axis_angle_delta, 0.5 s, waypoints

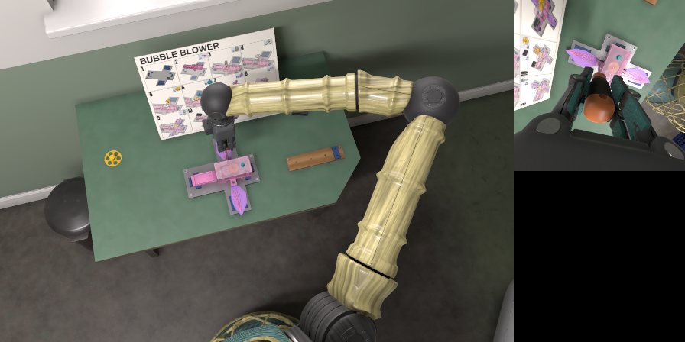R 643 -332 942, 1 0 -100, -94 33 -1, 30. Base. Camera 155 -78 2141, 28 -21 -94, -61 -79 0

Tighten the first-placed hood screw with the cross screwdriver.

position: -0.1 -0.1 0.6; rotation: -0.05 0.05 1.00 7.0; gripper: 2.0
base: 0.0 0.0 0.0
